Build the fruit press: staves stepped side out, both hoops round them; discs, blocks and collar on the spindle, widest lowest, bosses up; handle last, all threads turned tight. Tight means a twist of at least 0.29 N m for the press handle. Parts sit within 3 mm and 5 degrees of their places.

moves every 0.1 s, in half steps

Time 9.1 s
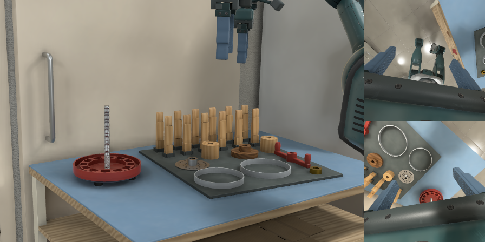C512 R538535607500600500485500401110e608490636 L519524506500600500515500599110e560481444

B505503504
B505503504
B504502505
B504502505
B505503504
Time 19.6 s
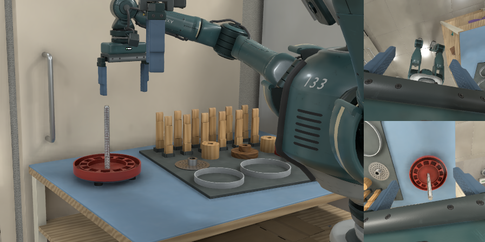C512 R463558608500600498418499443110e533525625 L489524461500600500491500600110e544481411

R498492505e496494497
R501496502502500499500e499494498
hold
hold
hold
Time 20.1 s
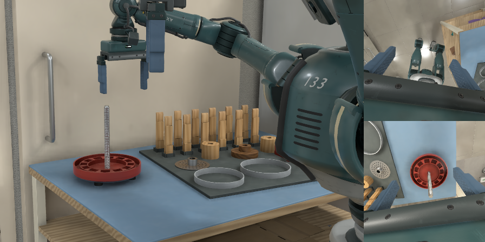C512 R463557608500600500418500443110e532524624 L489524461500600500491500600110e544481411

R496516505505500504460
R492538511511500508460
R489572518516500512460
R485600522519500514460
R484614525523500517460
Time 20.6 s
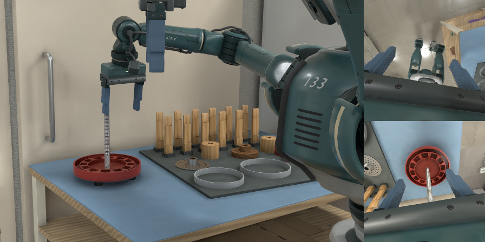C512 R460575613491599513418500443078e535529627 L489524461500600500491500600110e544481411

R484618525526500518460
R484612525523500517460
R485600522520498516460e498516501
R487582521513498511460
R487564519506500506460
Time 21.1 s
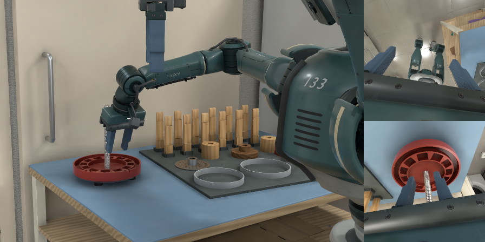C512 R456601619479593530418500443033e536536628 L489524461500600500491500600110e544481411

R491552517503500501463
R492536511
R494520506
hold
hold
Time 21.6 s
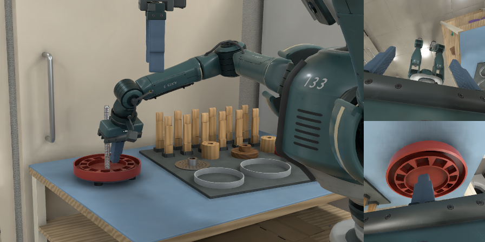C512 R454608621479593531418500443000e534537627 L489524461500600500491500600110e544481411

hold
R496516509
R492532514e495514498
R498534505
R505522493498500501500
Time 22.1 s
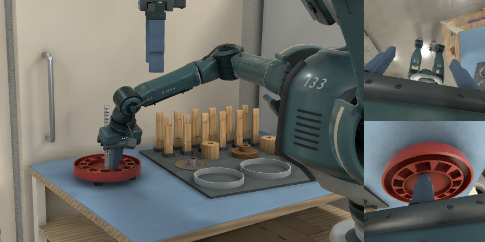C512 R453614622479593531418500443000e533539627 L489524461500600500491500600110e544481411

R513508481
R519502476
R522502469
R529504458
R534504451
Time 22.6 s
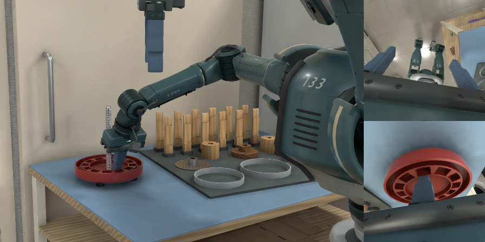C512 R456614618476591533418499443000e534540628 L489524462500600499491501600110e544481411

R534504451
R532504455
R529506458
R523506467
hold
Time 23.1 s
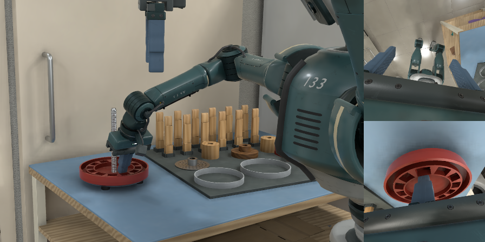C512 R460614613476591533418499443000e536540628 L489524461500600499491501600110e544481411

hold
R508482486
R507458496494502494529
R513442511492520498500
R526450529488538500500
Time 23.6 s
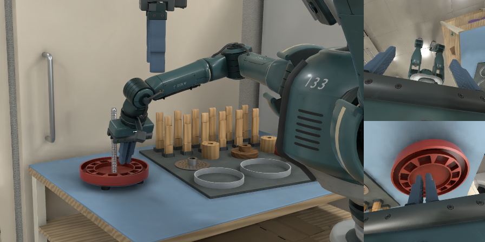C512 R463605614481593531413498451011e538539629 L489523461500600500490500600110e544481411

R543466540485558497500
R557476544482572496500
R560478542483576498500
R558478543483578498500
R551478549485572497500
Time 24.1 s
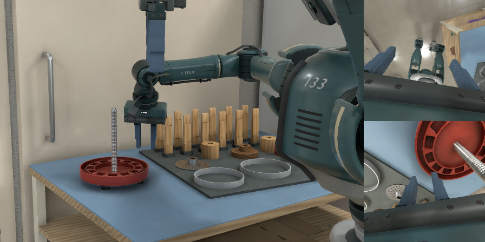C512 R477598626501598520401497517029e548541633 L489524461500600500491500600110e544481411

R544476558486566499500
R535470574488556502500
R531464595491550505500
R526462607492546507500
R522460612493548508500
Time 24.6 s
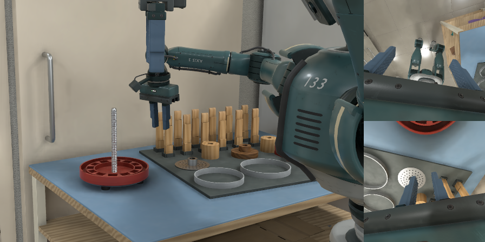C512 R486589650504600507422499563029e557543634 L489524461500600500491500600110e544481411

R519460611495546507500
R517458612494546506500
R515462604494544506500
R513470589497538506500
R509494557499522503500
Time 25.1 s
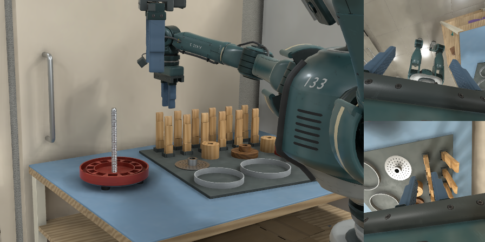C512 R491580676500600499453500588029e551540633 L489524461500600500491500600110e544481411

R503516526501508502500
R499518510503502501500
hold
hold
hold
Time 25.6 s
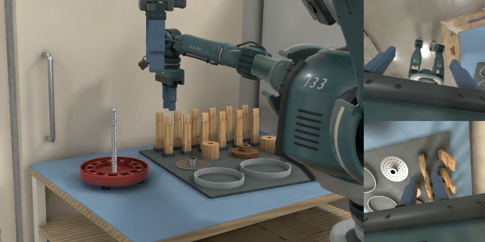C512 R491583678499600500455500589029e549540633 L489524461500600500491500600110e544481411

R496516497500500500500
R495532496500502500500
R498540497
R499540498
R499534498
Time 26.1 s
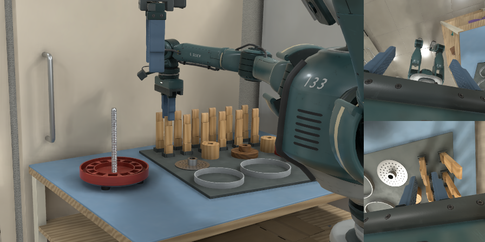C512 R490592677500600500455500590029e550541633 L489524461500600500491500600110e544481411

R499526498500500500471
R502516499
hold
hold
hold
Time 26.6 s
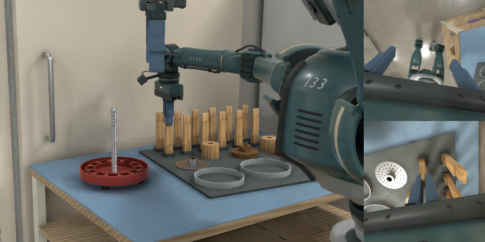C512 R490594677500600500455500590006e551542633 L489524461500600500491500600110e544481411

hold
R500496500
R498476501
R496460497500506500500
R488464486497530499500
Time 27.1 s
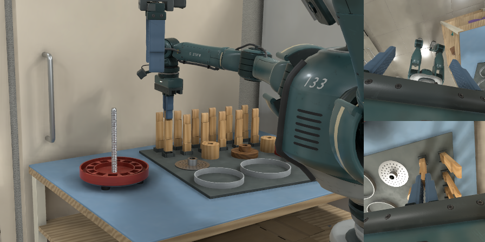C512 R490589677500600500460500592006e550541633 L489524461500600500491500600110e544481411

R476478474495558498500
R470488467495574498500
R469492465495580498500
R469494465494580501500
R469494465494580501500
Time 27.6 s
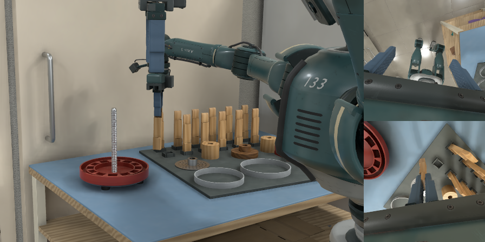C512 R482586668498600494529506596006e546540632 L489524461500600500491500600110e544481411

R467492466493580499500
R466492464493580499500
R466494464493580499500
R467494466495580498500
R467494466493582499500e494494497
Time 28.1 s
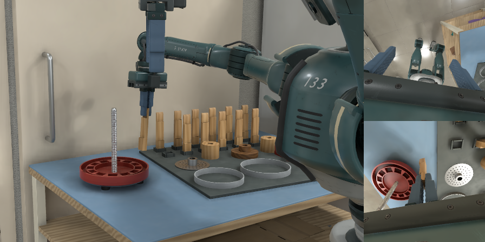C512 R472584658494599490586511549006e543540631 L489524461500600500491500600110e544481411

R466494464493580499500e498494497
R460494458496570500500e491494496
R449496451497560504500e488496495
R433496434498566505500e479494491
R424496421497574506500
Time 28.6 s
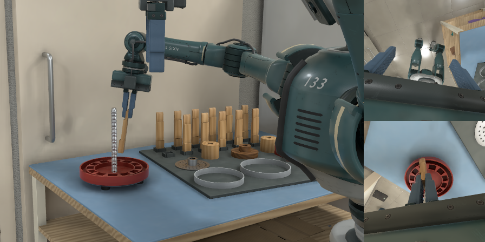C512 R458583644485599493598514486006e539538630 L489524461500600500491500600110e544481411

R425498423497572506500
R436502435497560506500
R453510453497536504500
R473516472
R488512486500502500500
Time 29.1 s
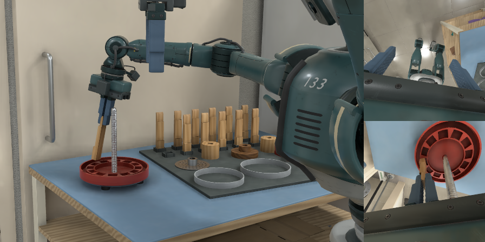C512 R445585630481598497586515452006e530537626 L489524461500600500491500600110e544481411

hold
hold
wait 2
R498500497
R499500494499500503500
R499502494
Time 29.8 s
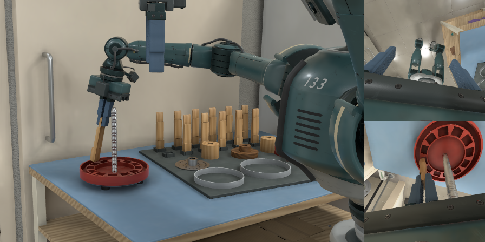C512 R445585629480598497586516452006e530537625 L489524461500600500491500600110e544481411

R499504498
R500506500
R500508500
R502510499
R502508499
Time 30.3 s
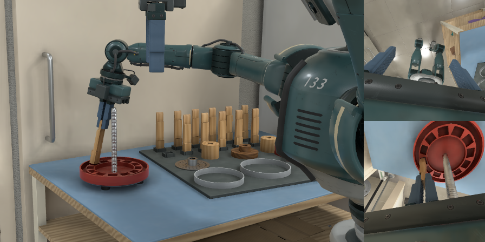C512 R445587629480598497586516452006e530538626 L489524461500600500491500600110e544481411

R505506502
R505504504500500496500
R495504503502500487500
R481504499505500476500
R477506497506500474500
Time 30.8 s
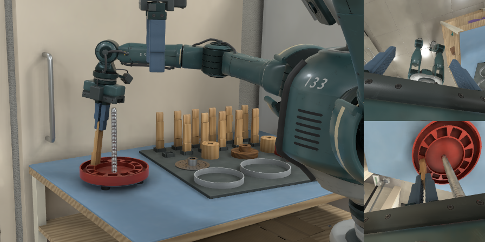C512 R443588629491600498588507452006e524537622 L489524461500600500491500600110e544481411

R479508496506500478500
R486506496505500488500
R495506498502500495500
hold
hold
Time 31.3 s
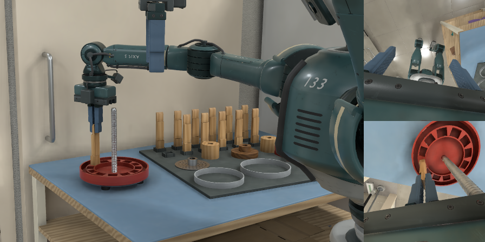C512 R440590628500600499588500452006e514537614 L489524461500600500491500600110e544481411

hold
R499500498501500502520
hold
R498498501500500500500
hold
R500500500
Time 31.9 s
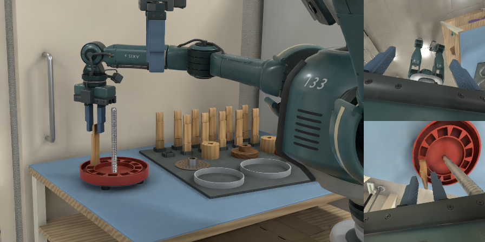C512 R440590628499600500588500452026e514537614 L489524461500600500491500600110e544481411

hold
R500488500
R500464500
R514456517501506502534
R538468547504514503500
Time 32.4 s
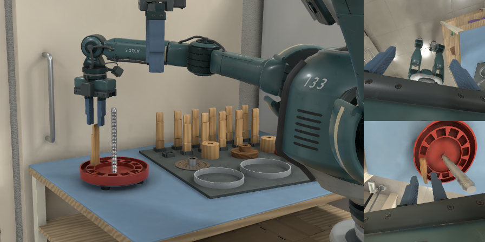C512 R441584629499600500587501451026e515535615 L489524461500600500491500600110e544481411

R559486577504522503500
R569496590505528504500
R573500592505528504500
R574500594506528506500
R574502594506528506500
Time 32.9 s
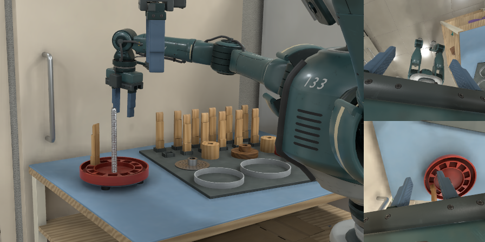C512 R459582653495600505573507432055e533536627 L489524461500600500491500600110e544481411

R574502594505528504500
R574500594506530503500
R574500594506530503500
R569500590505526504500
R561502580505524504500
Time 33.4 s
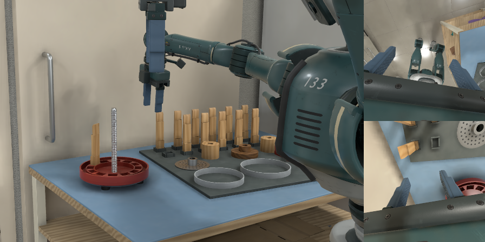C512 R479582679493599511551513415060e545539632 L489524461500600500491500600110e544481411

R545510560505518504500
R523522533503510501500
R505522513
R499510503502500499500
R500502500
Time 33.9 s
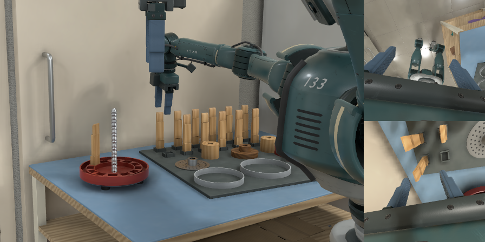C512 R485586687493599514543516411060e546540632 L489524461500600500491500600110e544481411

R500500500
hold
R498510501
R495528503498500501500
R493540504
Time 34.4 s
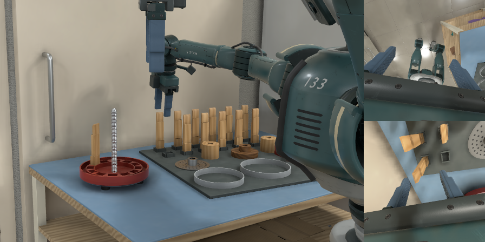C512 R485589687493599514543516411060e546540632 L489524461500600500491500600110e544481411

R496538505
R497526504500500500460
R499512503500500500460
R500502500501500502460
R500500500500500500460
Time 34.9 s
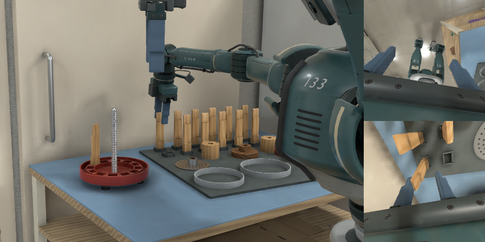C512 R484594688492599514543516411038e545541632 L489524461500600500491500600110e544481411

R500500500500500500462
hold
hold
hold
hold
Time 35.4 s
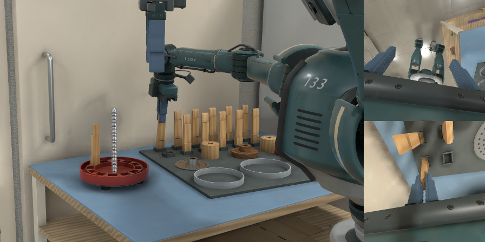C512 R484594688492599514543516411006e545541632 L489524461500600500491500600110e544481411

hold
R501486497
R502464495
R499454487494488497500
R494458478485468490500e459476484
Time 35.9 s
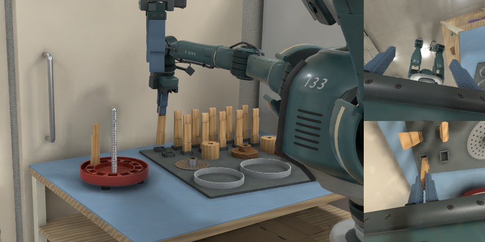C512 R484587686493599510550512414006e545540632 L489523461500600500491500600110e544481411

R490466474481454483500e419466470
R485462469485442486500e432472469
R480456465493430492500
R479456463498422497500
R479456463499422498500
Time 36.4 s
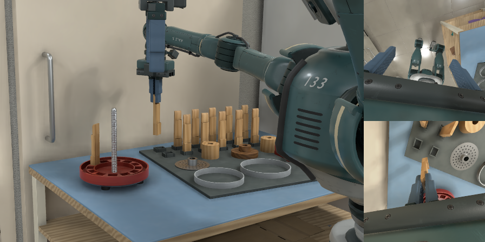C512 R479576677500600500591500459006e534534627 L489524461500600500491500600110e544481411

R478454464500424500500
R478454464500422500500
R477458463499422498500
R476462461499422498500
R475466459499422498500
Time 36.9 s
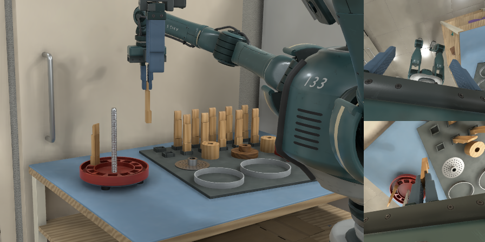C512 R473565667500600501595500531006e533530626 L489524461500600500491500600110e544481411

R476474461499424498500
R477480463498424501500
R477484463498422501500
R478488464499424498500
R477490463499422498500
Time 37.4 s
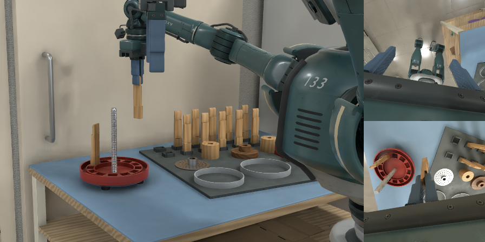C512 R467560657500600500550500587006e531528624 L489524461500600500491500600110e544481411

R477494463499422498500
R477498463500422500500e495492496
R476500461500422500500
R475500459497422499500
R476502461499422498500
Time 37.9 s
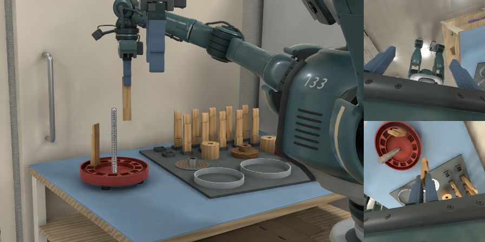C512 R460559646500600500478500598006e528527623 L489524461500600500491500600110e544481411

R476504461500422500500
R477506463500422500500
R477508463499422498500
R476510461499426498500
R476514461500436500500
